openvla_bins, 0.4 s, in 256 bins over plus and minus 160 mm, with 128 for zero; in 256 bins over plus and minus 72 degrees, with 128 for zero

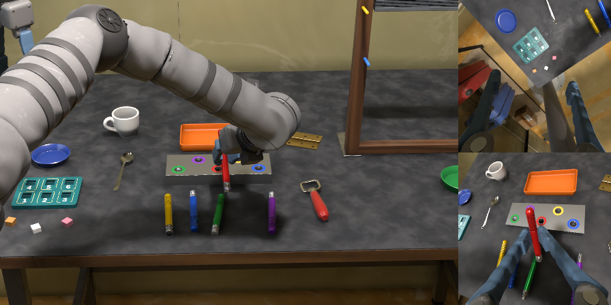R -8 6 1502, -32 23 92, 93 -9 35, 12. L -380 -129 1385, 1 85 53, 69 38 -61, 124. Camera 905, -1 -85 -53

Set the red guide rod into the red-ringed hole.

123 107 146 161 115 131 0 128 128 128 128 128 128 255
